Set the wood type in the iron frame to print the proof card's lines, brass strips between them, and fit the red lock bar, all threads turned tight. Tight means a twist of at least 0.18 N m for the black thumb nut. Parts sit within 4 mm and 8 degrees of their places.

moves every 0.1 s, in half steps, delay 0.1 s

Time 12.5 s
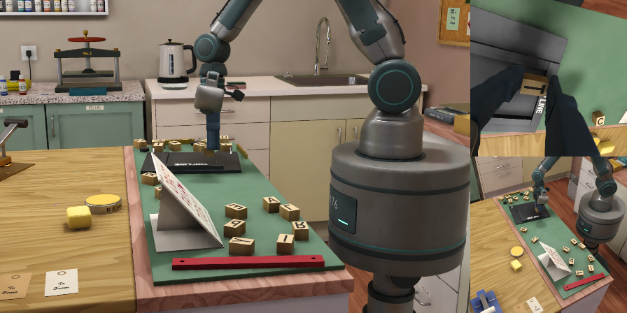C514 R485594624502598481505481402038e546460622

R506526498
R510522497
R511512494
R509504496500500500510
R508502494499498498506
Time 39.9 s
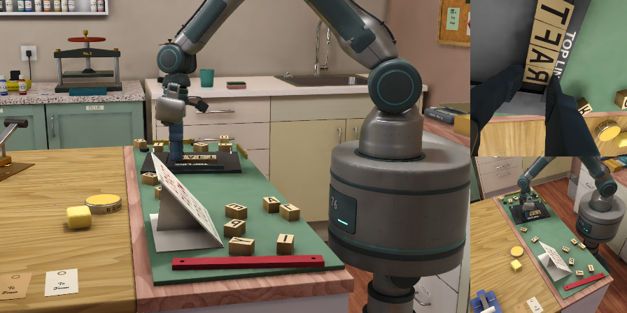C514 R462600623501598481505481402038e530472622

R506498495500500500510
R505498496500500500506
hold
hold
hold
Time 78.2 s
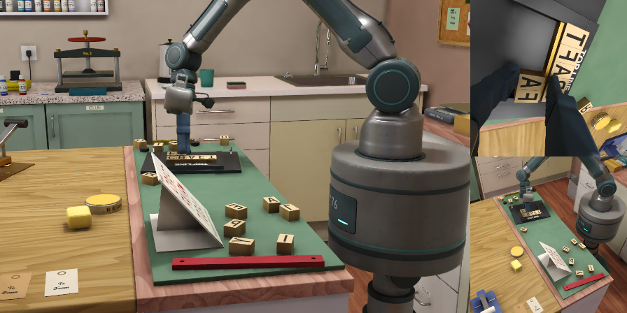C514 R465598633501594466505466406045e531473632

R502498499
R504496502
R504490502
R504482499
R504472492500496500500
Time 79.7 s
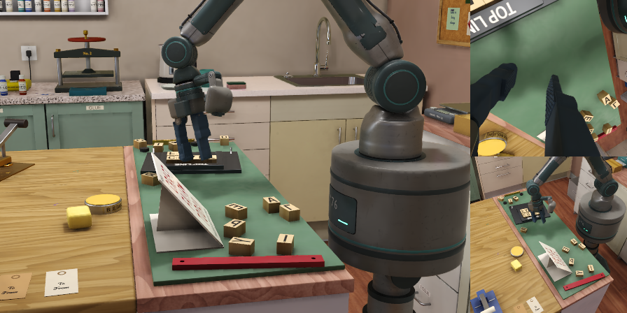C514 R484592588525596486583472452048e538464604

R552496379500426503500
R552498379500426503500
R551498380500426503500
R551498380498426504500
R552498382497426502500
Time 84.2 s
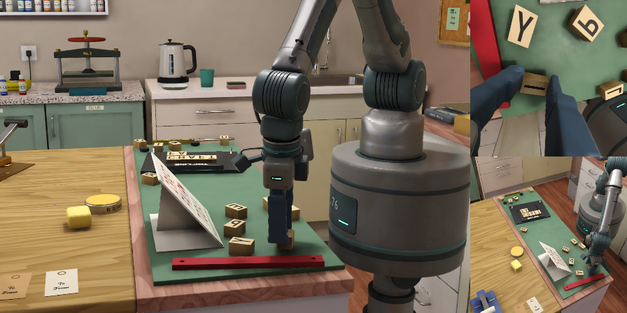C514 R521599502504598519521481596038e558473551

R491432534500520500500
R483444560500534500500
R471468591500552500500
R462486613500566500500
R457496624500574500500
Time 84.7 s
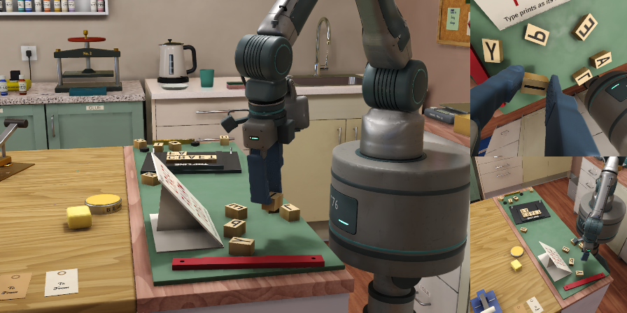C514 R514588520510598515555482581038e557464566

R460498627502576499500
R460498627502576499500
R458498628500574500500
R458498628501574502500
R458496628503576500500
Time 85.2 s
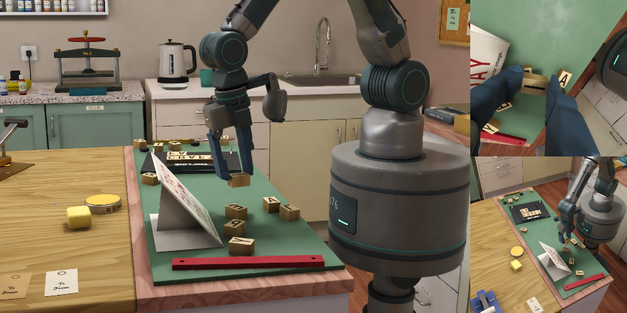C514 R503588553518598504595481526038e552459585

R458496628503576500500
R455498628501574502500
R457498627501574502500
R458498628502576499500
R458498628502576499500
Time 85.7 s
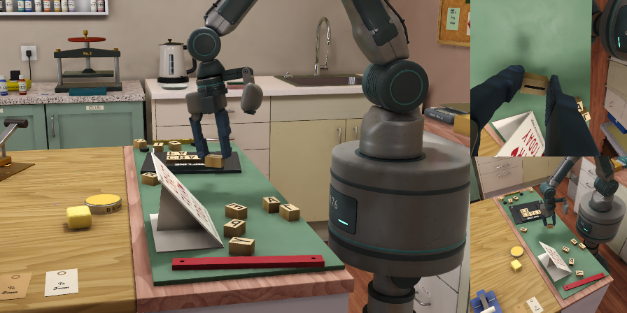C514 R491587587518598491589480458038e548458603

R457498627503576500500
R457498627503576500500
R459500625501574502500
R457504624501574502500
R458510618503572500500
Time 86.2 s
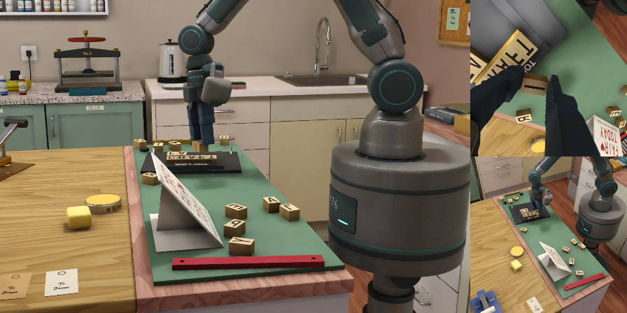C514 R480588621508598481540479411038e544461620

R464518599503560500500
R474524576504546502500
R485518544504528502500
R493510518501512502500
R498504504
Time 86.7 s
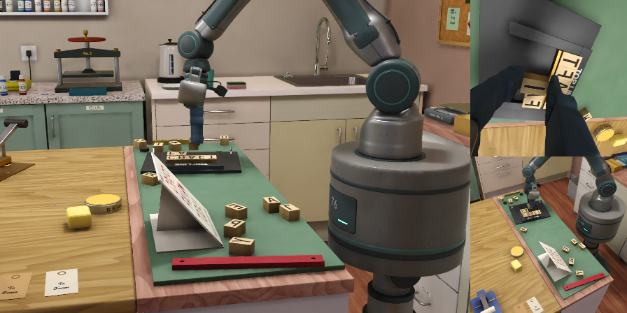C514 R473593638501598481505481402038e540465628

hold
hold
R502496499
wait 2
R502498496
R504498495
R504496495
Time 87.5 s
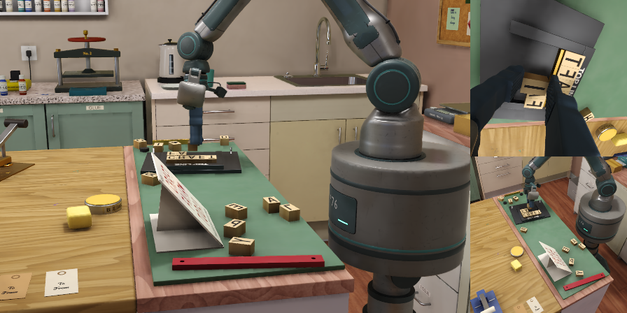C514 R473593638501598481505481402038e540465628

hold
hold
hold
R504502499
R504508499
R504518499
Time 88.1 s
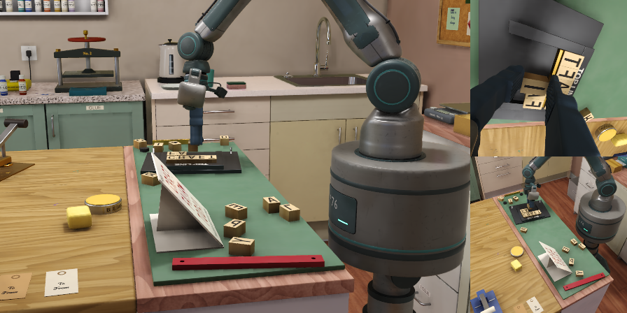C514 R474594638501598481505481402038e539465629

R502526499
R499526498
R496522498
R494512499
R494504499
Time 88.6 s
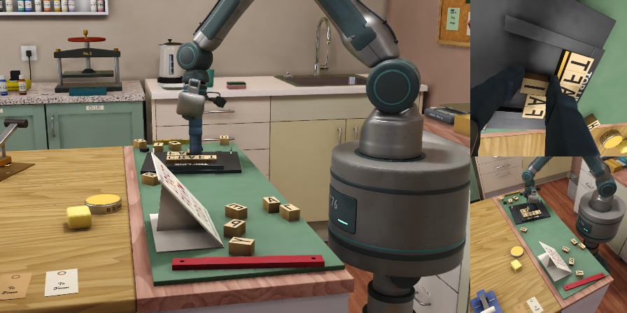C514 R472600638501598481505481402038e535469630

hold
R499498498501500502510
R499498498501500502506
hold
hold
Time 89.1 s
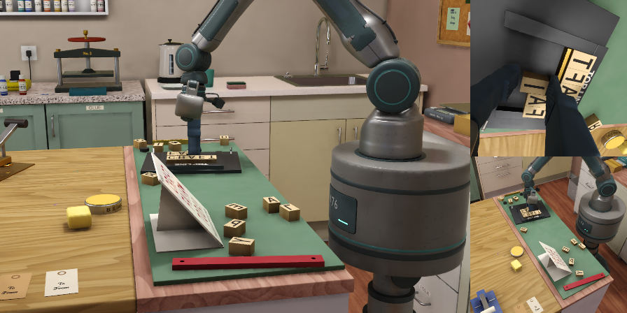C514 R472601638501598481505481402044e535469630

R504496499497500500500
R504490499487500500500
R502486499479500498500
R499486496479500498500
R498490491483500500500
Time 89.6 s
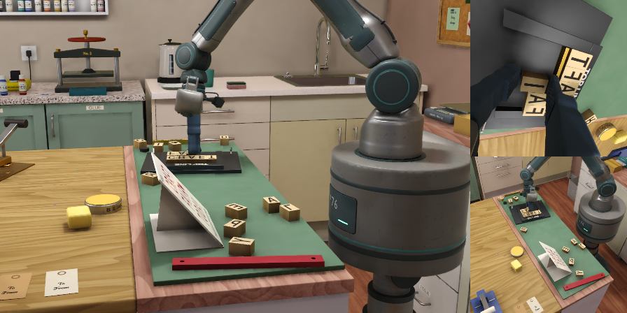C514 R471599638502595469505469405044e534470633

R501494482
R505496476
R505496476
R504498485
R502498493
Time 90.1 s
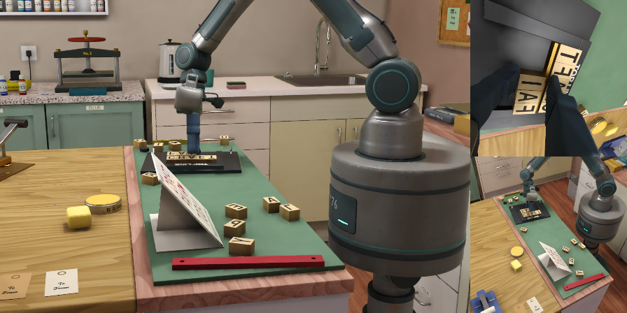C514 R472598634502594466505466406045e534470632

R502498496
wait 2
R503498500
R502496503
R502490503
R501482502500502500500
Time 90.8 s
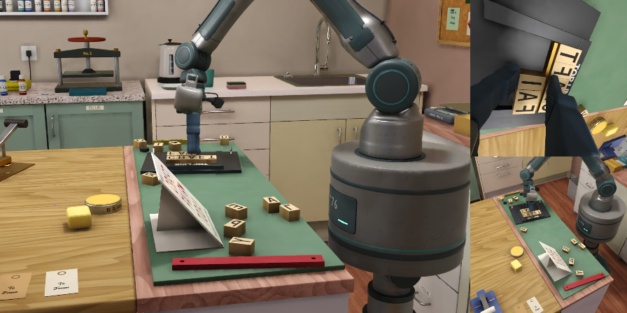C514 R471598634502594466505466406044e535470632

R499470496500508500500
R493466488501520502504
R481474474503544500500
R471488461504568499500
R461496451506588498500
